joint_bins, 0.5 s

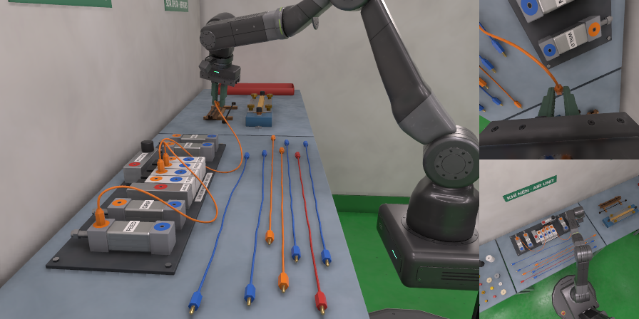R joints 19 41 58 -14 69 -88, 631 -317 951, 12 -28 -95, 94 -28 20, 14. Torso joints 320. Base. Camera 457 857 1194, 9 -93 -34, -100 -9 -1

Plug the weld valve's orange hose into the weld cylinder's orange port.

137 149 71 192 162 143 1 128 128 128 128
